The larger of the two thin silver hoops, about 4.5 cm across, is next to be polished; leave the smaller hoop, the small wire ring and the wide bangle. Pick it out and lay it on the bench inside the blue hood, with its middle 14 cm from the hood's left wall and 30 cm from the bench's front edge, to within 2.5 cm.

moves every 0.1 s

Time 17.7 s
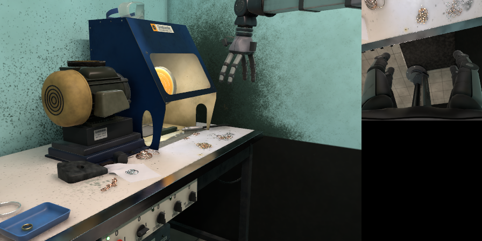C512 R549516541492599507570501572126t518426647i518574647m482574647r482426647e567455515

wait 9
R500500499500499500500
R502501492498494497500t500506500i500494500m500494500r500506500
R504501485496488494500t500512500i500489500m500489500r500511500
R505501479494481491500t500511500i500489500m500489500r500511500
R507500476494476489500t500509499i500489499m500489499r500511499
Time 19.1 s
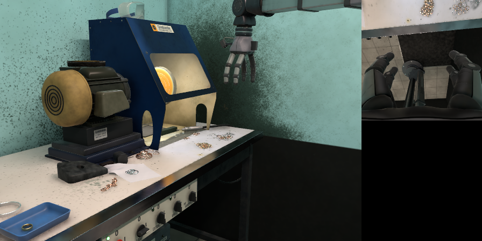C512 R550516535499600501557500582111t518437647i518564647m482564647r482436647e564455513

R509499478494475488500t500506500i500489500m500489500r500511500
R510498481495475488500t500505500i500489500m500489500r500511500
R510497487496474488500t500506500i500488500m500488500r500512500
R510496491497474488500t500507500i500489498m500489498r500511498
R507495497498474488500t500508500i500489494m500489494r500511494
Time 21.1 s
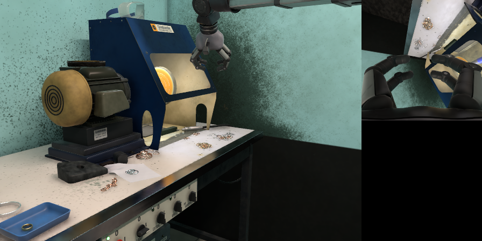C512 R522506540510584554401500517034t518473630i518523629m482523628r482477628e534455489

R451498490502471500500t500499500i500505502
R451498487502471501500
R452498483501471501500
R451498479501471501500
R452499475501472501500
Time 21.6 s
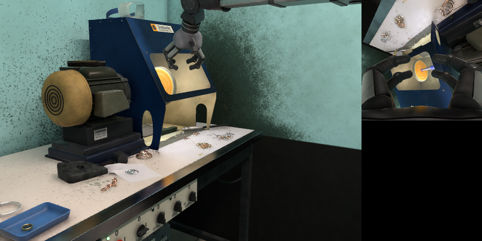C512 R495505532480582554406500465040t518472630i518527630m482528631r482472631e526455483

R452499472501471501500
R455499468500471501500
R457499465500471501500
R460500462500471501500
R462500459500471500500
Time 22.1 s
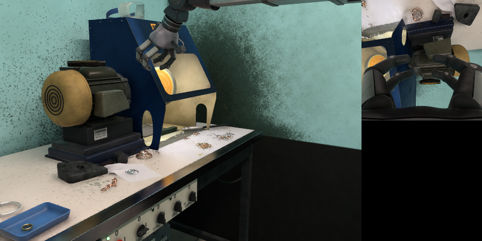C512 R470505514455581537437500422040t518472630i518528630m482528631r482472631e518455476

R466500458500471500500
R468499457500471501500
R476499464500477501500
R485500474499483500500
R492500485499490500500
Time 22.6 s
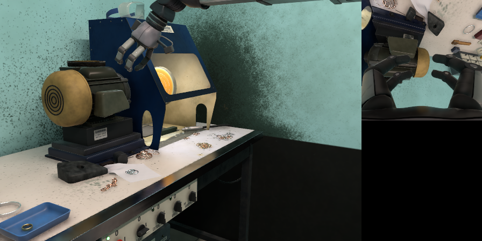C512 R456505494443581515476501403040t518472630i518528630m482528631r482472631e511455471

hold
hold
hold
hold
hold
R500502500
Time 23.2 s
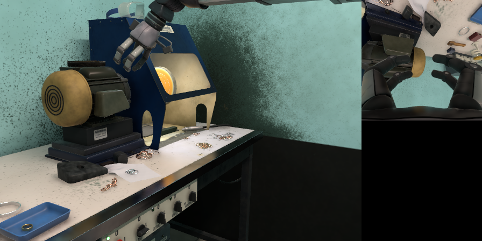C512 R455505493442581512479500402040t518472630i518528630m482528631r482472631e511455471

R500506500e500506500
R500511500e500511500
R500516500e500516500
R500520500e500519500
R500524500e499522500
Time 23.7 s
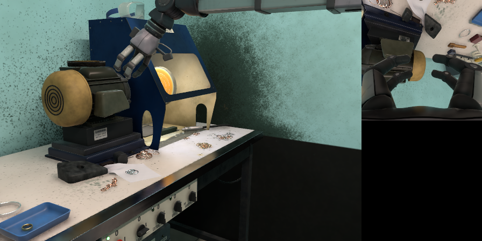C512 R455511493443581512479500402040t518472630i518528630m482528631r482472631e511461471

R500527500e498523500
R500529500e497523501
R500528500e497523501
R500528500e499523500
R500527500e500523500
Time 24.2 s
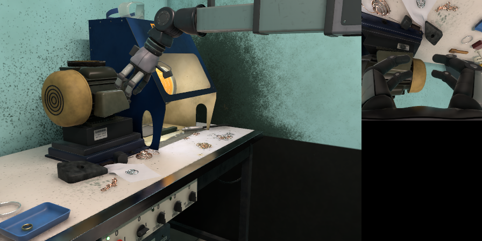C512 R455524493444582512479500402040t518472630i518528630m482528631r482472631e510474472

R500526500e500523500
R500526500e500523500
R500528500e499522500
R500528500e499523501
R500528500e499523500
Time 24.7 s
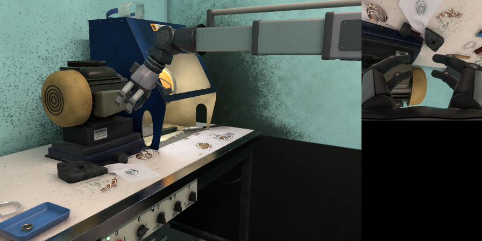C512 R455537493444582512479500402040t518472630i518528630m482528631r482472631e510486472

R500527500e500523500
R500527500e500522500
R500527500e500523500
R500526500e500522500
R500527500e500522500
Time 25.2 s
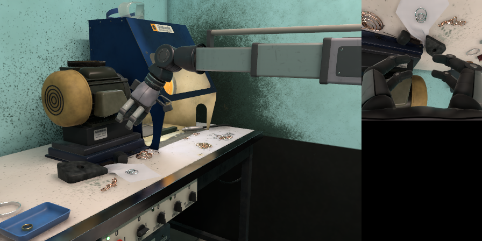C512 R455549493444582512479500402040t518472630i518528630m482528631r482472631e510499472

R500526500e500523500
R500527501e500523500
R500527500e499523500
R500528500e499523500
R500526500e500523500
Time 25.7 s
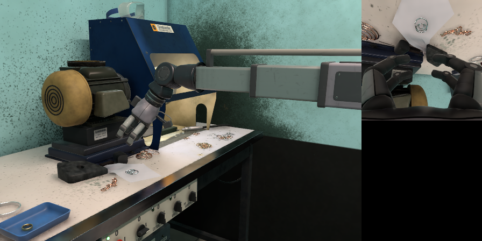C512 R455562493444582512479500402040t518472630i518528630m482528631r482472631e510511472

R500526500e500523500
R500524500e501522500
R500521500e503523499
R500516500e503518499
R500510500e501511500
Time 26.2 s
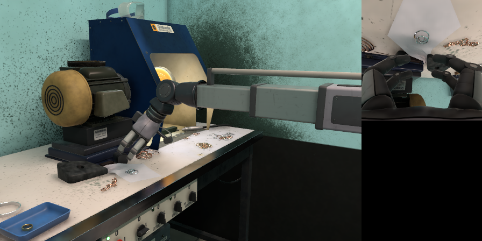C512 R455572493443581512479500402040t518472630i518528630m482528631r482472631e511523471

R500504500e500504500
hold
hold
R498504500499499496500
R495509500499499493500
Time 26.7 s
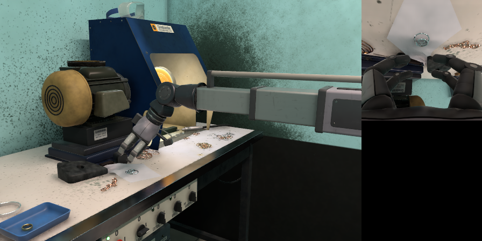C512 R455574493444582512479500402040t518472630i518528630m482528631r482472631e510524472

R491512501498498489500
R491513501498498487500
R492511501498498488500
R495509500498499491500
R498505500499499495500
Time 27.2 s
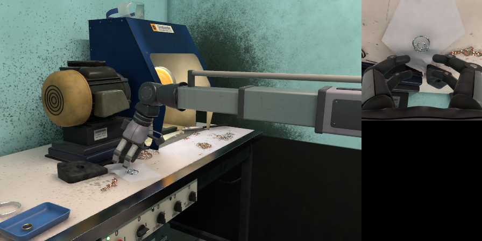C512 R451580493460591507482500402040t518472630i518528630m482528631r482472631e497524475

hold
hold
hold
R500502500
R500507500e500507500
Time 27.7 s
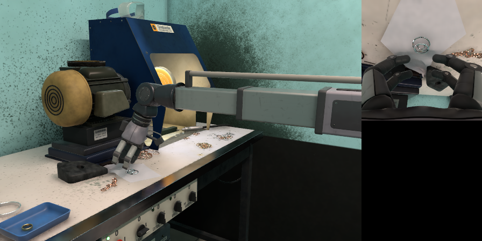C512 R451581493462592507483500401040t518472630i518528630m482528631r482472631e496524475

R500513500e500513500
R500514500e500514500
R500509500e500509500
hold
hold
Rt500504500i500498500m500498500r500502500
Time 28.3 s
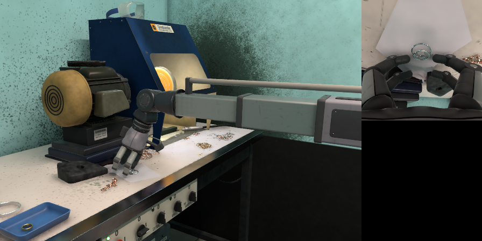C512 R451586493461592507483500401040t518472630i518528630m482528631r482472631e496529475

Rt500508500i500495500m500495500r500505500
Rt500507500m500495500r500505500
Rt500503500i500495500m500495500r500505500
Rt500501500i500495500m500495500r500505500
Ri500495500m500495500r500505500
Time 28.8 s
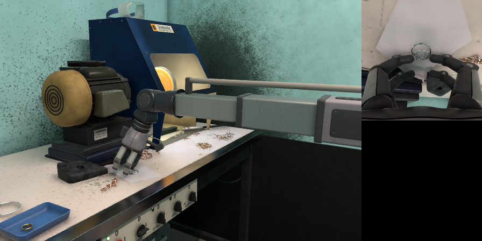C512 R451586493462592507483500401027t518479630i518522630m482522631r482478631e496529475

Rt500502500
Rt500499499i500499499m500499499r500501499
Rt500501499i500496498m500496498r500504498
Rt500503497i500493496m500494496r500506496
Rt500503498i500494497
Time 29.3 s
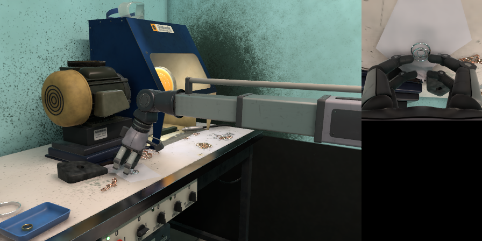C512 R451586493462592507483500401024t518479630i518519630m482516629r482484629e496529475

Rt500504499i500495499m500497500r500503500
Rt500503500m500500502r500500502
Ri500496500
Rm500501501r500499501
hold
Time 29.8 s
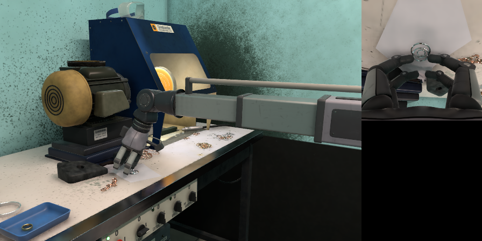C512 R451586493462592507483500401024t518479631i518519631m482514629r482486629e496529475

R500497500t500502499i500497499m500501500r500499500e500497500
R500491500t500500499i500499500m500503501r500497501e500491500
R500487500e500487500
R500488500e500489500
Rt500501500i500499499
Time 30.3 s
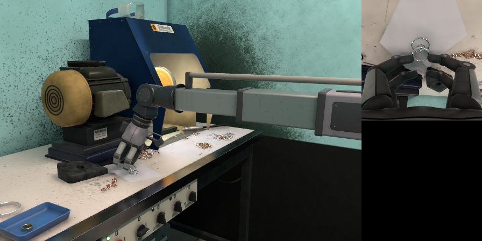C512 R451582493462592507483500401024t518478630i518519631m482516630r482484630e496525475

hold
Ri500498499
Rt500502499m500499499r500501499
Rt500503499i500496498m500497499r500503499
R502499502500501501500
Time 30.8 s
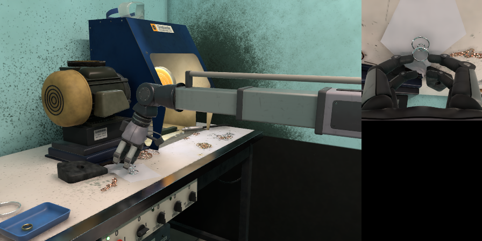C512 R451581493461592507483500401024t518479631i518519631m482516630r482484630e496525475

R509497510500504504500t500504499i500495498
R518494521501507507500t500503499i500496498
R526492531502509509500m500501500r500499500
R531491538503511509500t500502499i500497499
R532492541503511508500m500501501r500499501
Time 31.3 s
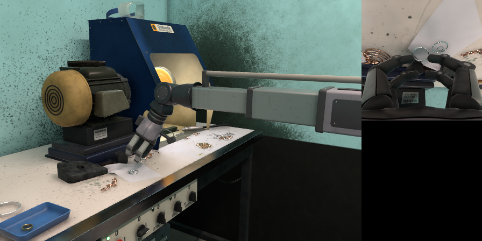C512 R459578503453588513472500404024t518479631i518519631m482514629r482486629e510525481

R533493541502511506500m500501501r500499501
R532495540502511505500
R534495541502511504500
R533496540502510503500i500498499
R533497540501510502500
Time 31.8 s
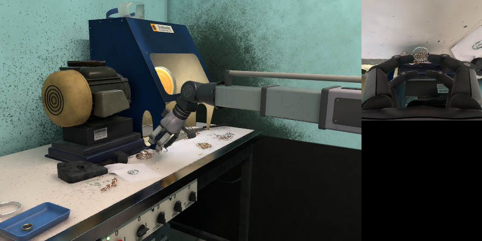C512 R477575525449582526454500411024t518479631i518519631m482515630r482485630e528525493

R531496541502510502500
R530495543502511502500m500501500r500499500
R526493544503510504500t500501500
R521491545505509505500
R516488546506509507500
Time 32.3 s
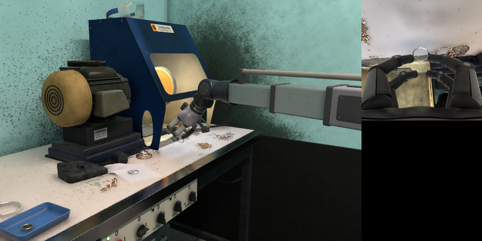C512 R492572548450578538439499421024t518479631i518519631m482516630r482484630e540524507

R510485547508508509500
R504480546510506511500
R500478542510505511500
R498480533509504509500
R498485522507503506500
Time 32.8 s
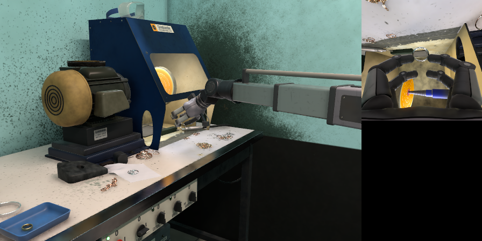C512 R496563572443562555430499429024t518479631i518519631m482516630r482484630e545525518

R499491511
hold
hold
hold
R500503500
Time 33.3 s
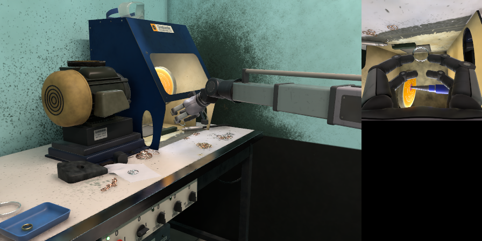C512 R495559576442556559429500430024t518479631i518519631m482516630r482484630e545525520

R500510500e500509500
R500518500e500517501
R500525500e499522501
R500529500e498523502
R500528500e499523501
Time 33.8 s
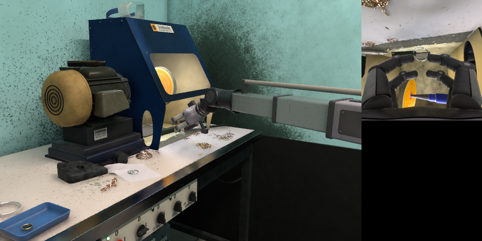C512 R495570576443558558429500430024t518479631i518519631m482516630r482484630e545534520

R500526500e499522501
R500523500e501523500
R500516500e502519498
R500507500e501509499
hold
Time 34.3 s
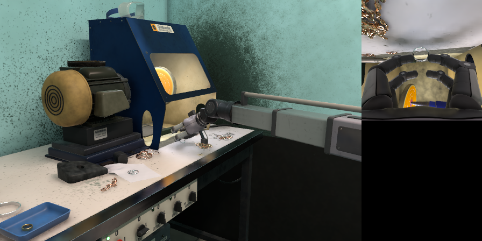C512 R495578576442557559429500430024t518479631i518519631m482516630r482484630e545544520

hold
hold
hold
R494500506
R488500512
R481500519
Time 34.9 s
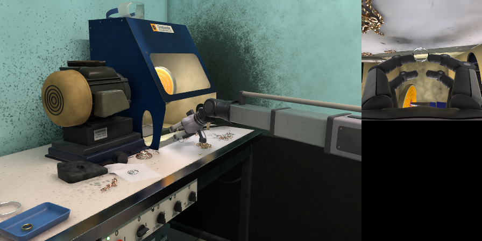C512 R494578578442557559429500430024t518479631i518519631m482516630r482484630e543543522

R478500522
R476501524499500500500
R477503523499500499500
R482505519498500498500
R486507515497500497500
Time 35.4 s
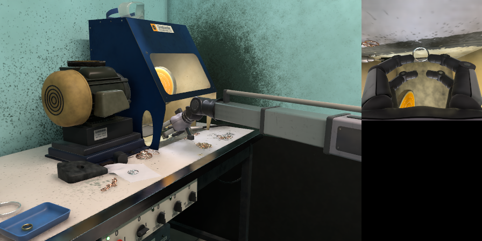C512 R482580590443559558429500430024t518479631i518519631m482516630r482484630e532543534

R489508511497500497500
R492507508497500497500
R495506506497500497500
R497505504
R498503502499500499500
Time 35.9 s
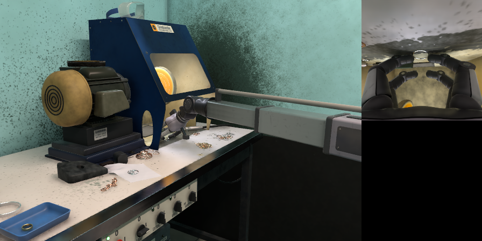C512 R478583594446564554429500430024t518479631i518519631m482516630r482484630e526543541

hold
hold
hold
Ri500499500
Rt500500499i500499500
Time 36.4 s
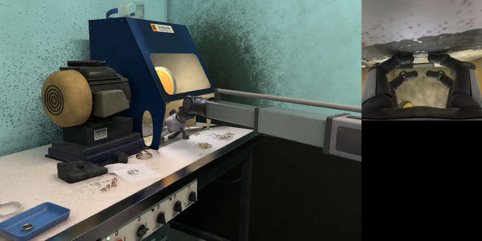C512 R478583594447565554429500430024t518479631i518519631m482516630r482484630e525543541

Rt500499500i500501500m500501500r500499500
Rt500498500i500502500m500502500r500498500
Rt500497500i500503500m500503500r500497500
Rt500494500i500507500m500509500r500491500
Rt500494500i500508499m500510500r500490500
